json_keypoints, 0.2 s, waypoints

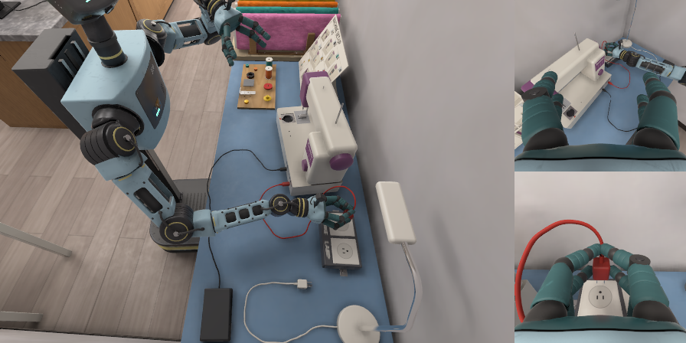R 711 -323 145, 99 -9 -11, -9 -100 3, 0, tips 18 -4 130, 19 6 131, -19 19 131, -19 -16 131. L 416 87 448, 57 -65 -50, -76 -65 -2, 112, tips 19 66 131, 19 -66 131, -19 -66 131, -19 66 131. Base. Camera 429 -621 867, 0 54 -84, 100 -3 -2
{"right": {"points": [591.7, -312.8, 158.4, 711.4, -313.5, 144.9, 709.6, -333.5, 145.5], "thumb": [18.3, -3.7, 130.4], "index": [18.6, 5.8, 130.5], "middle": [-18.6, 18.5, 130.6], "ring": [-18.6, -16.2, 130.9]}, "left": {"points": [347.0, 165.2, 507.9, 366.0, 44.2, 446.7, 465.7, 130.2, 449.5], "thumb": [18.6, 66.1, 131.0], "index": [18.6, -66.2, 131.0], "middle": [-18.6, -66.2, 131.0], "ring": [-18.6, 66.1, 131.0]}, "base": [0.0, 0.0, 0.000]}

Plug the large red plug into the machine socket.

{"right": {"points": [591.6, -313.3, 135.8, 711.1, -314.1, 120.8, 709.4, -334.0, 121.5], "thumb": [18.1, 30.8, 101.7], "index": [18.6, -39.6, 82.7], "middle": [-18.6, -30.4, 88.6], "ring": [-18.6, 32.7, 87.9]}, "left": {"points": [347.1, 165.2, 507.8, 366.2, 44.3, 446.5, 465.9, 130.3, 449.5]}}
